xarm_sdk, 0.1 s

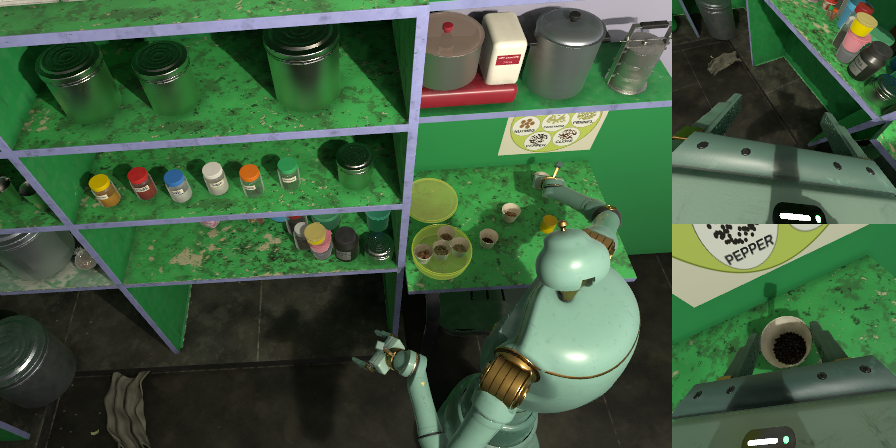R 338 -793 91, 40 -69 -60, -88 -48 -3, 70. L 435 273 173, 82 0 -57, 0 -100 0, 110. Base. Camera 29 773 1800, 40 -41 -82, -77 -64 -6
right.set_servo_cartesian([338.1, -792.9, 91.1, -177.5, -52.9, -63.3])
right.set_gripper_position(537)
left.set_servo_cartesian([435.3, 272.6, 172.7, -179.6, -54.9, -0.3])
left.set_gripper_position(850)
base.move(0.0, 0.0, 0.0)

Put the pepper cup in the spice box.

right.set_servo_cartesian([341.0, -779.7, 137.9, -177.6, -53.0, -62.6])
right.set_gripper_position(494)
left.set_servo_cartesian([435.1, 272.9, 172.8, -179.7, -54.9, -0.3])
